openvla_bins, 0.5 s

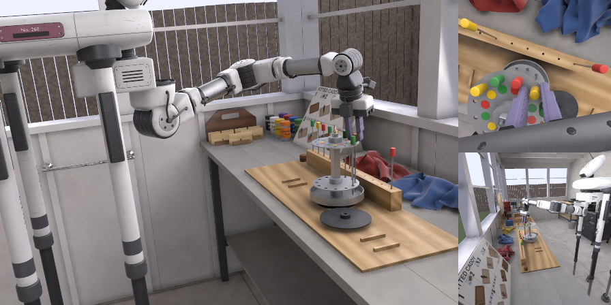R 375 -50 1277, 21 90 39, 73 12 -68, 20. Base. Camera 1376, -8 -96 -26

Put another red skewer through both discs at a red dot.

129 105 119 129 138 131 78 128 128 128
